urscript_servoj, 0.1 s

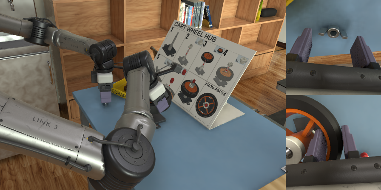R joints 55 28 -64 97 -143 86 58, 599 -118 100, 47 0 -88, 0 -100 0, 31. L joints 60 28 -77 98 -116 92 47, 499 100 48, 0 0 -100, -32 -95 0, 72. Torso joints 382. Base. Camera 187 -688 556, 45 73 -52, 86 -50 4
servoj([0.9671, 0.4814, -1.1124, 1.6976, -2.5028, 1.5069, 1.0143]) # right
rq_move(172) # right
servoj([1.0488, 0.4972, -1.3395, 1.7127, -2.0271, 1.6004, 0.8248]) # left
rq_move(61) # left
set_torso([0.382])
set_base([0.000, 0.000, 0.0000])

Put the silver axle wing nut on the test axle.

servoj([0.9604, 0.4825, -1.1096, 1.6955, -2.5035, 1.4936, 1.0154]) # right
rq_move(255) # right
servoj([1.0249, 0.4909, -1.3536, 1.6839, -2.0528, 1.5685, 0.8105]) # left
set_base([0.000, 0.000, -0.0001])
